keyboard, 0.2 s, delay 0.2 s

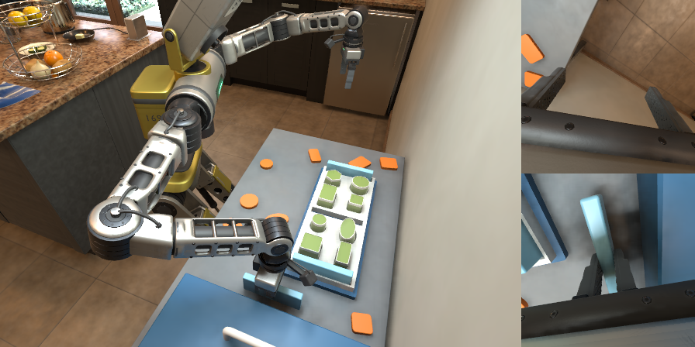R 27 722 375, 0 100 0, -38 0 -93, 17. L 313 535 1106, 0 100 0, 4 0 100, 110. Base. Camera 767, 0 68 74, 100 0 0

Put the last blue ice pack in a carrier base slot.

R> d8 r27 w10 x17
